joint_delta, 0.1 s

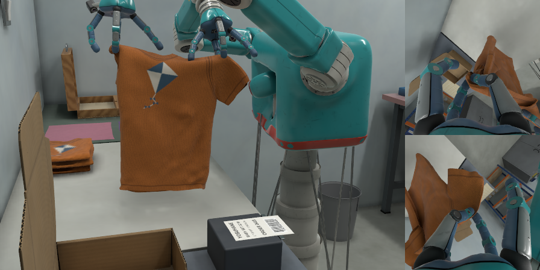R joints 102 4 -45 85 90 -71 8, 289 244 367, -11 71 -70, -4 70 71, 0, tips 0 -5 124, 76 0 122, 0 8 124, -75 0 122. L joints 125 52 -98 69 -72 106 -50, 532 279 389, 7 30 -95, 8 -95 -30, 2, tips 0 4 121, 40 0 123, 0 -12 123, -96 0 108. Torso joints 386. Base. Camera 443 1283 484, -10 -95 -28, -99 10 0

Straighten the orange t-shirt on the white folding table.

R503497503494501502499500t500529475i500500500m500462464r500500500 L502502500500498504496498t500494496i501500500m500513493r501500500 B500500500
